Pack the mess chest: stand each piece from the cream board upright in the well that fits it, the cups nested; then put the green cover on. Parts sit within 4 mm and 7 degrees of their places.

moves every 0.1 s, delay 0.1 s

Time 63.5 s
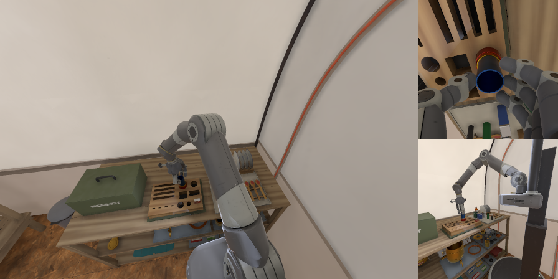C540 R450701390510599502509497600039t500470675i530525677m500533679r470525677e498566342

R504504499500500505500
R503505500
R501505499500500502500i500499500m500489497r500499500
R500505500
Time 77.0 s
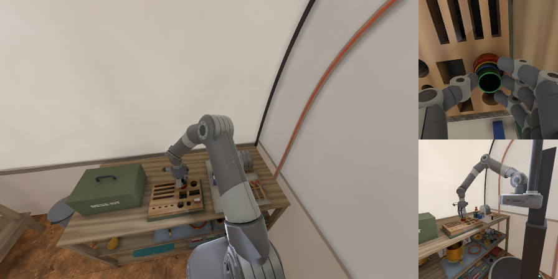C540 R452711390502600503500497600032t500473675i530522677m500529678r470522677e505570348

Rt500499500i500501500m500501500r500501500
Rt500498500i500503500m500503500r500503500
Rt500496500i500505500m500503500r500505500
Rt500494500i500508501m500505500r500507501
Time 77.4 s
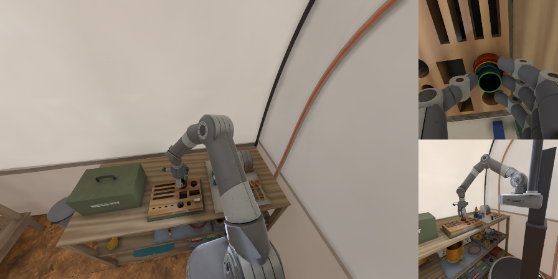C540 R452711390502600503500497600036t500472676i530523677m500531678r470523677e505570348

Ri500507501m500502500r500507501
Rt500496500i500506501m500499500r500506501
hold
hold
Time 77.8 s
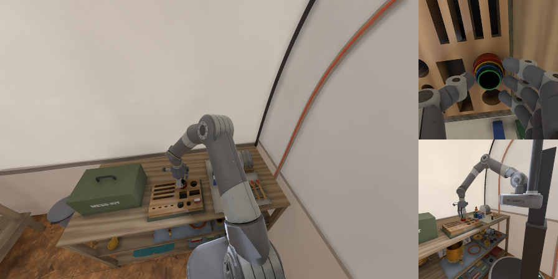C540 R452711390502600503500497600044t500467676i530531678m500534678r470530678e505570348

R501495499
R503484499500499500500r500501500
R512476497m500499500e517482492
R529476492500497500500t500503499i500498500m500498499r500499500
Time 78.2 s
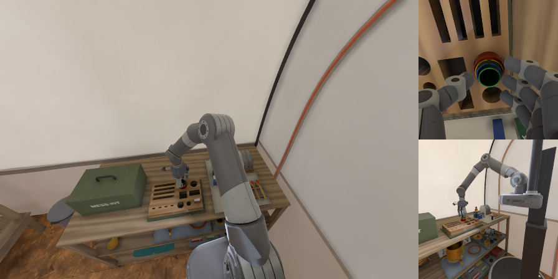C540 R452708390502600503500497600044t500466676i530532678m500532678r470532678e506568346

R544482489499495500500t500501500i500500501m500499500r500501500
R549488487499494501500t500503500i500498500m500498500r500499500
R551493487499495500500t500506499i500497499m500497499r500497499
R551496487499495500500t500501500i500497499m500498500r500499500
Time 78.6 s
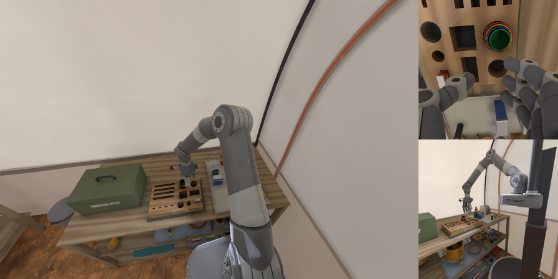C540 R469700386501600503493497600041t500467675i530532678m500531678r470532678e519557341

R551497486498494500500t500501500i500499500
R551498486498494500500t500503500i500498500m500498500r500499500e532489488
R551500487499495500500t500499500i500501500m500501500r500501500e531491488
R552501487499495499500t500502500i500499500m500499500r500499500e529491487
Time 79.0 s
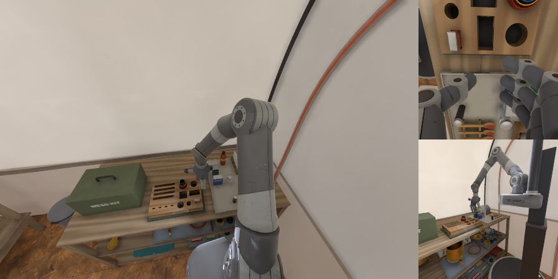C540 R491698380500600502485498599036t500470675i530529678m500529678r470531678e533551335

R551501487499494499500t500499500r500498500e528492487
R551502487499494500500
R551504486499495500500
R551507487499495500500
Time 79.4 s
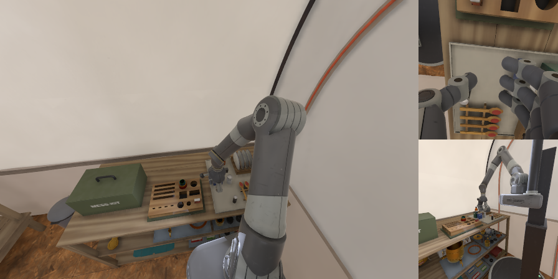C540 R511699375500600501477499597035t500471675i530528678m500528678r470530678e546547329

R549510487499495500500m500501500
R547515488499495500500
R540519490500495499500
R525521493
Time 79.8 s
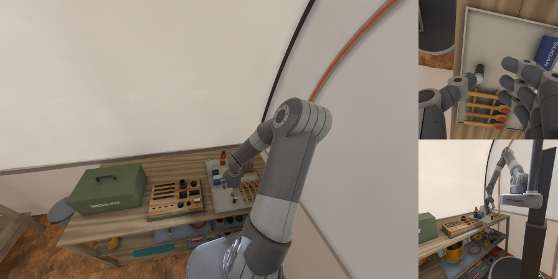C540 R533702370499600500469500595035t500470675i530528678m500528678r470529677e557548326

R511518497
R504509500
R501502500500500500500
hold
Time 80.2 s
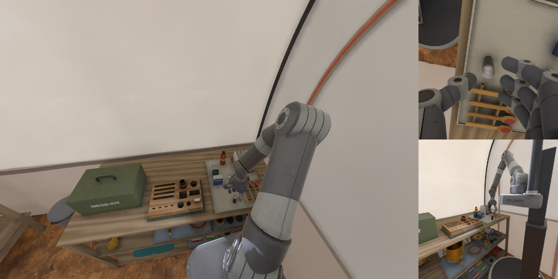C540 R543711367500600500466500594036t500470675i530528678m500529678r470529677e560552329

hold
R499510500
R499520500e497514517
R499523500e496516519
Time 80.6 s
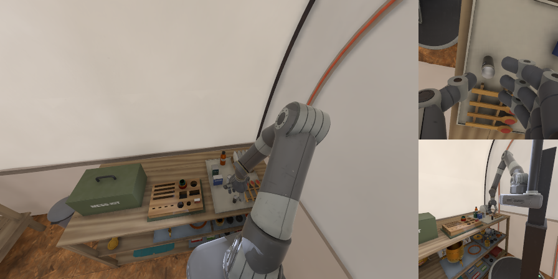C540 R543712367500600500466500594036t500470675i530528678m500529678r470529677e560553331

R499520500t500503500i500497500m500496500r500497500e494514516
R500512500500500499500t500510500i500489500m500488500r500489500
R500505500t500510500i500489500
Rt500500501i500500501m500499500r500501500
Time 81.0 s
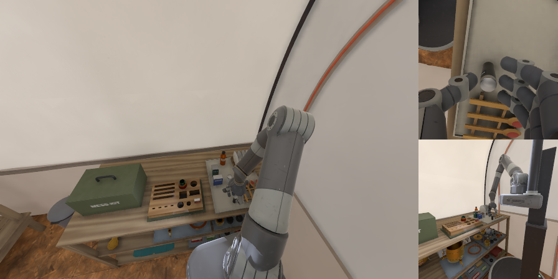C540 R543720367500600500466500594029t500473675i530525678m500525678r470525678e558558337

Rt500502499i500501500m500500499r500502500
R500501500t500505498i500500499m500497498r500500499
Rt500507497r500497499
Rt500506498i500498499m500496499
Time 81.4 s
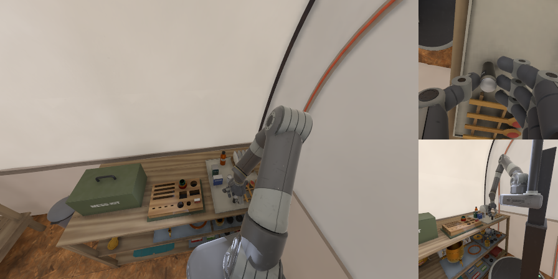C540 R543721367501600500466500594024t500476675i530522678m500523678r470523678e557559338

Rt500506499i500497500m500494499r500497500
R500498500t500505499r500498500
R500487500i500498500m500493498
R497475500t500505499m500491498r500498500
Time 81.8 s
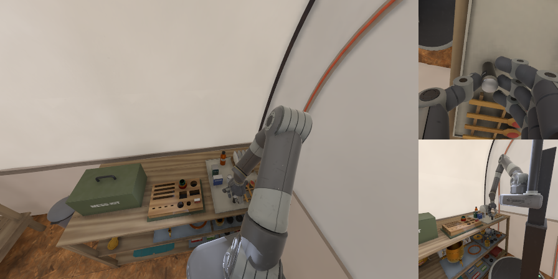C540 R543721367501600500466500594022t500478675i530519677m500523678r470520677e557558338

R490465498i500499500
R480461497500500499500
R469465496500500498500t500506498i500498499r500499500
R460472495500500498500m500491497r500499500
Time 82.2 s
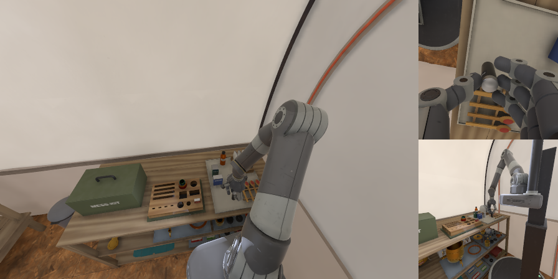C540 R538707367501600501466500594021t500478675i530517677m500523679r470518677e556549327

R454480495500500498500e473487492
R452487494500500498500e472492498
R451492494501499498500e470496502
R450495494501499497500e469499505
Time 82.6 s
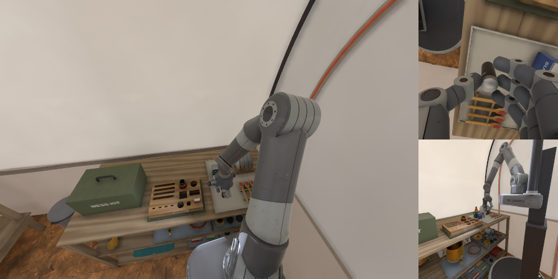C540 R519697364505600501466500594021t500479675i530516676m500523679r470517677e544542323

R449498494501500497500
R450500494
R450501494501500498500
R450502494501500498500
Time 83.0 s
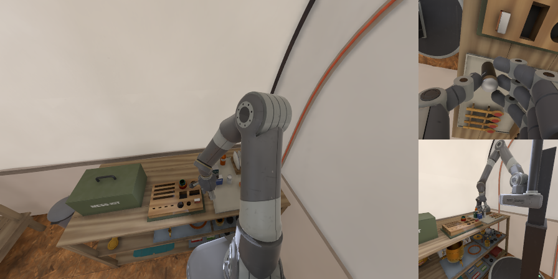C540 R498696361509600503466500594021t500479675i530516676m500523679r470517677e530543325

R450505494501500498500
R451508494501500498500
R455514494501500498500e467519515
R461520495501500498500e469522516
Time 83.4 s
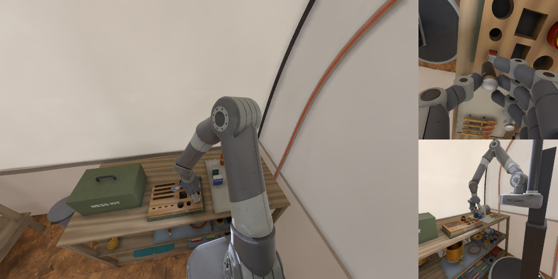C540 R478698359512599504466500594021t500479675i530516676m500523679r470517677e514547329

R475522497
R489519499
R498511500
hold
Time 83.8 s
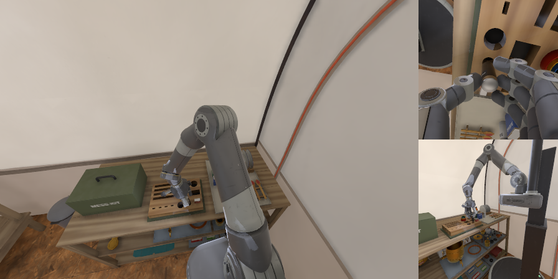C540 R464707357515599505466501594021t500479675i530516676m500523679r470517677e504555335

R500500500
hold
hold
R501501499502500500500
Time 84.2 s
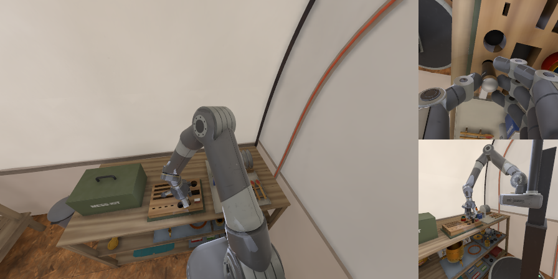C540 R464708357515599505466500594021t500479675i530516676m500523679r470517677e503556335

R501502498503499500500
R500503499502499500500m500490497
R500504500501500500500
R501505500
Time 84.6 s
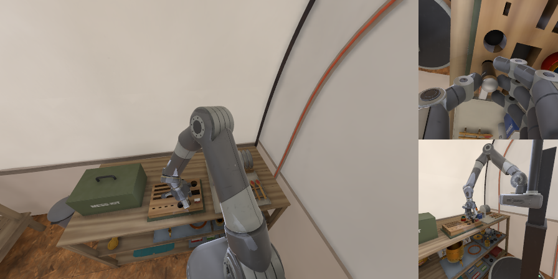C540 R464709357515599508465498594021t500479675i530516676m500523679r470517677e501556334

R501505500500500501500
R504508501498500507500
R508512503496500512500
R508516503496500511500
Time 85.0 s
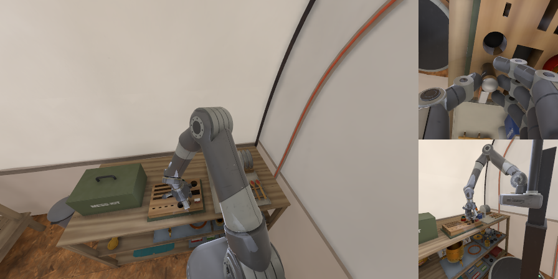C540 R465712357511599507466497594021t500479675i530516676m500523679r470517677e503557336

R504518501497500506500
R500514500499500502500
R500508500500500501500
hold
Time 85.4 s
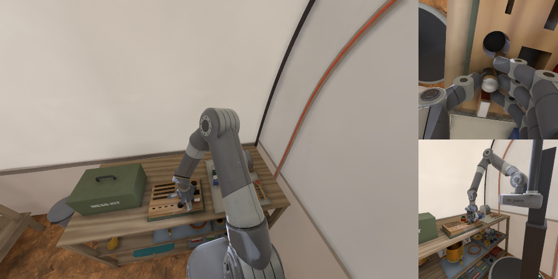C540 R466719357501600503466498594021t500479675i530516676m500523679r470517677e507561341

hold
R500500500
hold
Rt500504499m500492497
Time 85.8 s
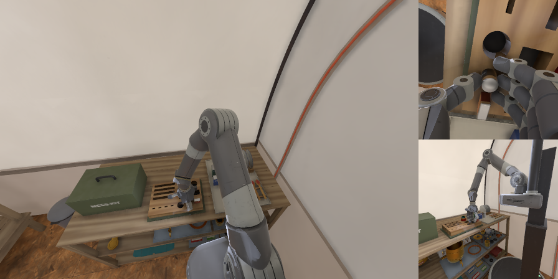C540 R466719357500600503466497594021t500479675i530516676m500523679r470517677e507561341

Rt500501500m500497499
Rt500499500i500501500m500501500r500501500
Rt500498500i500503500m500502500r500503500
Rt500497500i500504500m500503500r500504500
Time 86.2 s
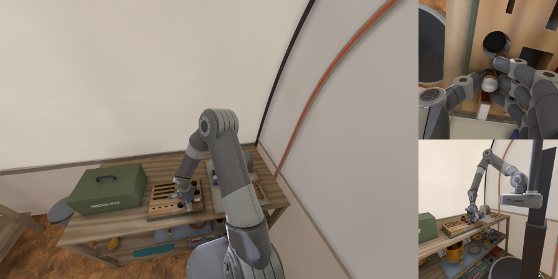C540 R466719357500600503466497594024t500477675i530516676m500524679r470517677e507561341

Rt500496500i500505500m500504500r500505500
Rt500495500i500507501m500503500r500506501
Ri500507501r500506501
Ri500505501m500500499
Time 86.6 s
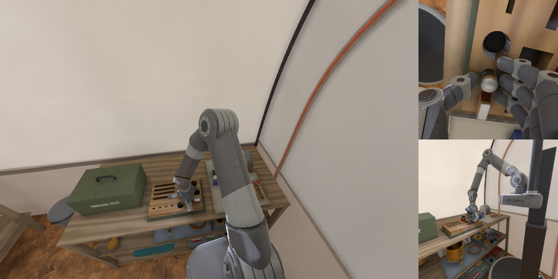C540 R466719357500600503466497594032t500473676i530522677m500528679r470523677e507561341

Ri500503501
R500498500
R500487500t500499500
R502475501r500501500
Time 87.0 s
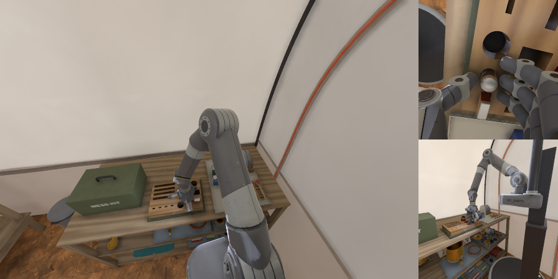C540 R466719357500600503466497594033t500472676i530526678m500527678r470526678e507561341

R511468507
R522466514499501500500t500495500i500505500m500504500r500505500
R532473521t500491500i500509500m500508500r500509500
R538483526499501500500e539493497
